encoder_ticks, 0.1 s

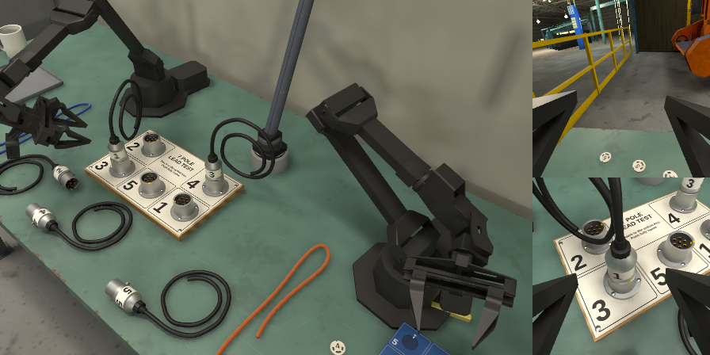R joints 21 30 75 33 114 42, 373 -242 152, -72 27 -64, 33 94 2, 66. L joints -90 -57 166 94 68 59, 249 609 230, 93 37 -6, 35 -91 -21, 66. Camera 633 660 794, -50 -53 -68, -73 68 1
2282,2389,2898,2429,3342,2529,66,1024,1396,3940,3116,2825,2719,66

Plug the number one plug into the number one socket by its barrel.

2282,2395,2904,2432,3335,2535,66,1024,1396,3940,3116,2825,2719,66
